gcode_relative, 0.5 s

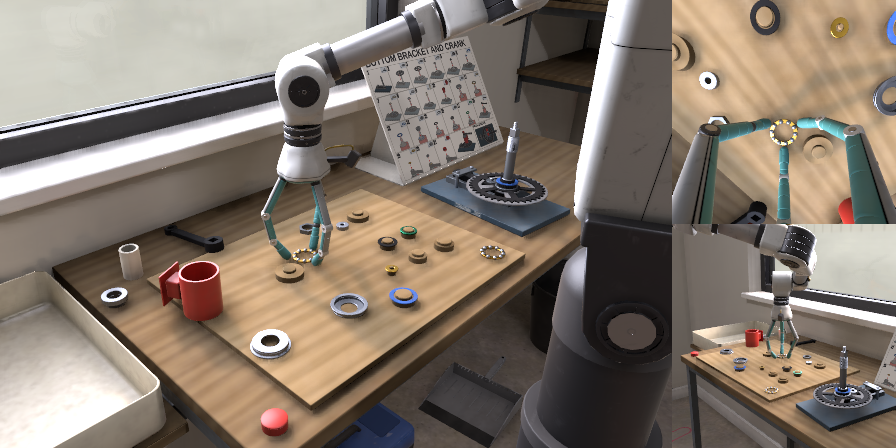R 449 -337 24, 0 0 -100, 3 100 0, 47, tips 0 -29 199, 26 15 199, -27 16 199. Base. Camera 76 456 532, 33 -82 -46, -93 -37 0

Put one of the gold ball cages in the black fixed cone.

G91 G1 X0.0 Y0.0 Z0.0 A0.0 B0.0 C0.0 S26.5
M100 (thumb) 0.0 4.1 -0.3
M100 (index) -4.0 -2.1 0.0
M100 (middle) 3.0 -2.4 0.1
